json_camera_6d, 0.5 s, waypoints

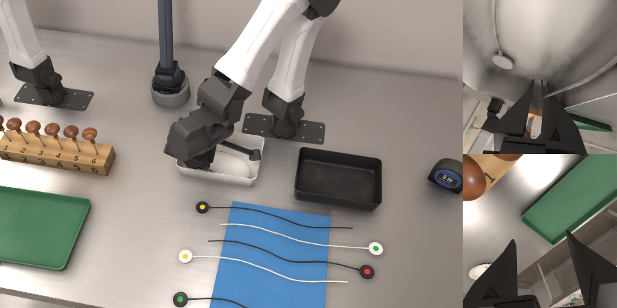R -528 3 869, 10 85 51, 79 25 -57, 75. L -83 21 966, -53 31 79, -17 87 -46, 18. Camera 814, -1 -59 -81
{"right": {"position": [-0.528, 0.003, 0.869], "rotation": [0.609, -0.463, 0.644, 0.786, 0.246, -0.567], "gripper": 0.075}, "left": {"position": [-0.083, 0.021, 0.966], "rotation": [0.833, 0.379, 0.403, -0.174, 0.872, -0.458], "gripper": 0.018}}

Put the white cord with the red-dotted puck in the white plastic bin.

{"right": {"position": [-0.528, 0.003, 0.869], "rotation": [0.609, -0.463, 0.644, 0.787, 0.246, -0.566], "gripper": 0.075}, "left": {"position": [-0.096, 0.018, 0.964], "rotation": [0.803, 0.482, 0.351, -0.169, 0.748, -0.641], "gripper": 0.018}}
